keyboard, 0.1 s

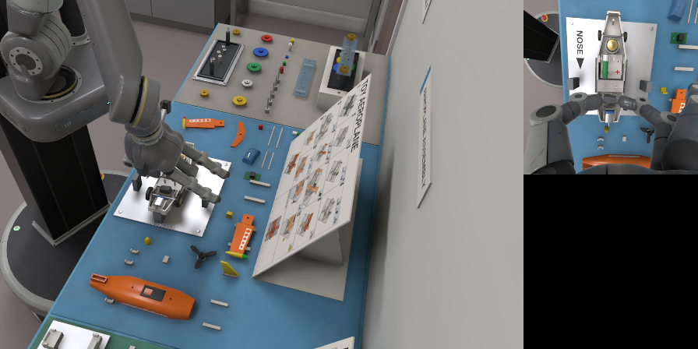R -155 797 692, 8 97 24, 97 -3 -24, 23, tips 0 -24 157, 30 124 157, 0 22 161, -30 122 159. Base. Camera 887, 5 75 66, 100 -7 0

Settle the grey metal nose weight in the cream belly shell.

> f2 s3 j1
